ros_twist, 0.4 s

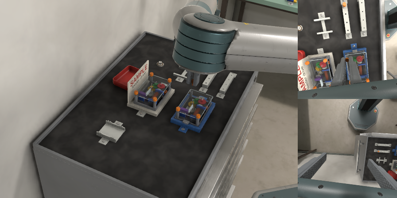R 471 -224 416, 0 0 -100, 0 100 0, 128. L 504 243 88, 0 0 -100, -100 -9 0, 10. Base. Camera 121 1153 858, 38 -65 -66, -85 -53 3

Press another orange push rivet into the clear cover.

right_twist: {linear: {x: 0.001, y: -0.002, z: -0.001}, angular: {x: 0.00, y: 0.00, z: 0.00}}
right_gripper: {position: 0.128}
left_twist: {linear: {x: 0.000, y: 0.000, z: -0.011}, angular: {x: 0.00, y: 0.00, z: 0.00}}
left_gripper: {position: 0.000}
cmd_vel: {linear: {x: 0.000, y: 0.000}, angular: {z: 0.000}}
